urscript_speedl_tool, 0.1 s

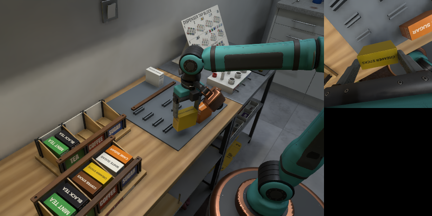R 130 652 822, 0 100 0, 86 0 52, 91. Camera 780, 3 62 79, 100 -5 0

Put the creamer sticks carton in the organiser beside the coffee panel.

speedl(in_tool([0.076, -0.256, -0.070, 0.00, 0.00, 0.86]), a=5)
rq_move(49)
